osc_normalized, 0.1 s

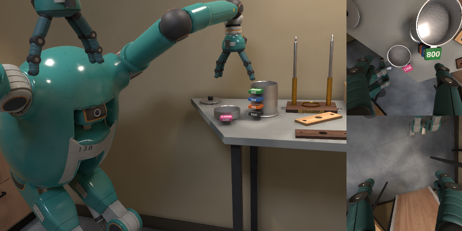R 402 -250 315, 0 0 -100, 0 100 0, 126, tips 0 -75 146, 12 74 147, -12 74 147. L 420 451 163, 0 1 -100, 99 -15 0, 126, tips 0 76 146, 12 -74 147, -12 -74 146. Base. Camera 969 -656 382, -58 76 -28, 80 59 -8

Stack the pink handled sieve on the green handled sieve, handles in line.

[0.000, 0.000, 0.000, 0.000, 0.000, 0.000, -1.00, 0.000, 0.000, 0.000, 0.000, 0.000, 0.000, 0.000, 0.000, 0.000, -0.026, -0.030, -0.115, -0.002, 0.004, 0.032, -1.00, 0.000, 0.000, 0.000, 0.000, 0.000, 0.000, 0.000, 0.000, 0.000, 0.000, 0.000, 0.000]
